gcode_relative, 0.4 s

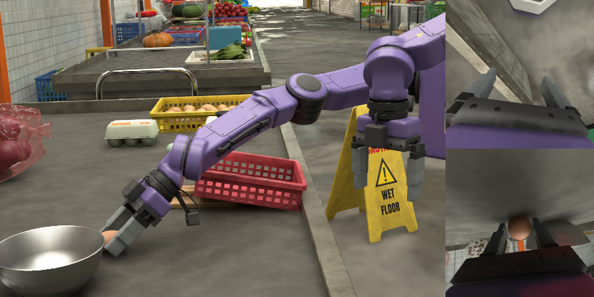R 832 -371 723, 72 -26 -64, 34 94 0, 54. L 501 -9 818, 0 0 -100, 0 100 0, 94. Camera 1403 554 1155, -66 -71 -24, -72 69 -4

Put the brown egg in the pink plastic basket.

T1 G91 G1 X-0.6 Y0.4 Z-0.1 A0.0 B0.0 C0.0 S48.0
